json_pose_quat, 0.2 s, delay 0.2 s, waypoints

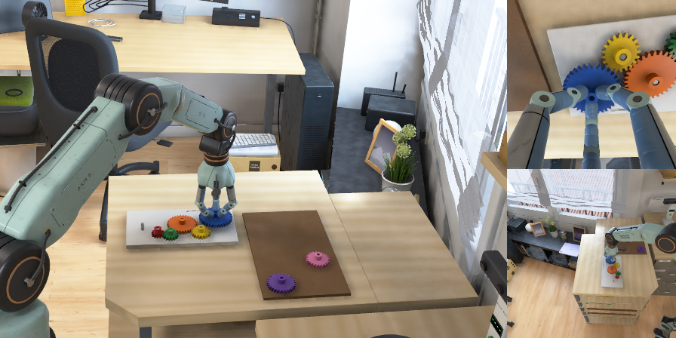R 643 -93 49, 4 -1 -100, 8 100 -1, 12, tips 0 -14 146, 12 8 146, -12 7 146. Base. Camera -734 -706 1042, 81 31 -50, 38 -92 6
{"arm": {"position": [0.643, -0.093, 0.049], "rotation": [0.022, 0.041, 0.999, -0.005], "gripper": 0.012, "thumb": [0.000, -0.014, 0.146], "index": [0.012, 0.008, 0.146], "middle": [-0.012, 0.007, 0.146]}, "base": [0.000, 0.000, 0.000]}

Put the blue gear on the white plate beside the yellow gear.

{"arm": {"position": [0.643, -0.093, 0.039], "rotation": [0.019, 0.046, 0.999, -0.004], "gripper": 0.000, "thumb": [0.000, -0.006, 0.143], "index": [0.004, 0.002, 0.141], "middle": [-0.002, 0.001, 0.141]}}
